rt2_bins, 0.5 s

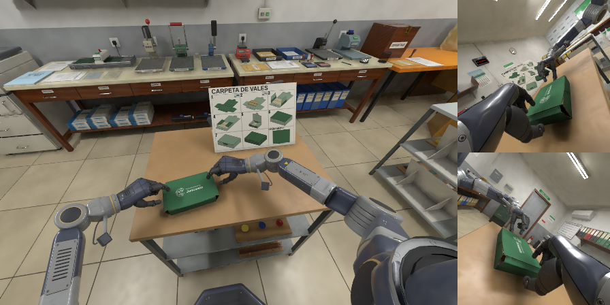R 509 -16 49, 9 61 -79, 11 78 62, 27, tips 15 18 124, 15 76 125, 6 44 74, -10 40 66, -21 39 60. L 466 180 48, 32 -52 -79, -42 67 -61, 27, tips 15 -18 124, 15 -75 125, 6 -44 74, -10 -40 66, -22 -39 60. Base. Camera 114 -12 585, 70 -10 -70, -14 -99 0

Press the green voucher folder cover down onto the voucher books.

0 129 139 128 128 128 126 183 128 128 128 128 128 128 128 128 128 128 128 128 128 128 128 135 120 129 128 126 126 186 128 128 128 128 128 128 128 128 128 128 128 128 128 128 128 128 128 128
